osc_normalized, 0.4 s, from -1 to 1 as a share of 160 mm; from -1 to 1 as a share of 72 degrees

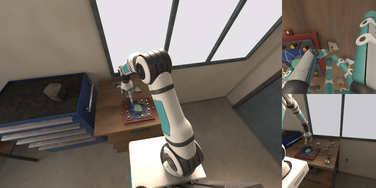R 603 198 82, 0 -1 -100, 51 -86 1, 16, tips 0 -16 146, 112 -36 130, 9 13 146, -9 13 147, -112 -36 129. Base. Camera 18 176 804, 61 -10 -79, -16 -99 0

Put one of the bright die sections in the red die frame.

[0.069, -0.009, -0.047, 0.005, 0.001, -0.013, 0.81, 0.000, 0.000, 0.000, 0.000, 0.000, 0.000, 0.000, 0.000, 0.000, 0.000, 0.000, 0.000, 0.000, 0.000, 0.000, 0.000, 0.000, 0.000]
